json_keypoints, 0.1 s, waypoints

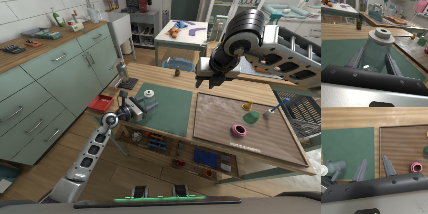R 437 -179 192, 39 -5 -92, -11 -99 0, 41. L 470 35 69, 65 -73 -21, -75 -66 0, 57. Base. Camera 116 -2 460, 63 -1 -78, -2 -100 0
{"right": {"points": [390.6, -173.3, 302.5, 440.7, -148.6, 192.0, 434.1, -209.0, 192.3]}, "left": {"points": [392.8, 123.5, 93.7, 441.4, 9.9, 69.0, 499.2, 60.7, 68.9]}, "base": [0.0, 0.0, 0.000]}

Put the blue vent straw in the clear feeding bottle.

{"right": {"points": [383.4, -222.0, 303.8, 436.2, -202.2, 193.7, 423.8, -261.7, 193.8]}, "left": {"points": [392.4, 123.0, 94.1, 445.0, 12.9, 68.5, 495.2, 57.3, 68.5]}}
